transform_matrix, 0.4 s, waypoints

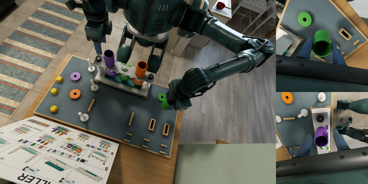R 372 -129 1008, 0 0 -100, -99 -15 0, 54. L 471 223 907, 1 0 -100, 91 42 1, 44. Base. Camera 702 63 1416, -41 2 -91, -28 95 14
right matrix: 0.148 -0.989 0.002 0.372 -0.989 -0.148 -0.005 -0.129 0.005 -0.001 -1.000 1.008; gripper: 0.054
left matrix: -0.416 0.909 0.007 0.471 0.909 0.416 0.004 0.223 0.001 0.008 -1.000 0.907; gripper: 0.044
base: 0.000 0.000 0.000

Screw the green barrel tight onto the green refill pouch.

right matrix: 0.146 -0.989 -0.001 0.366 -0.989 -0.146 0.000 -0.204 0.000 0.001 -1.000 0.954; gripper: 0.030
left matrix: -0.872 0.489 0.001 0.444 0.489 0.872 -0.003 0.151 -0.002 -0.002 -1.000 1.001; gripper: 0.034
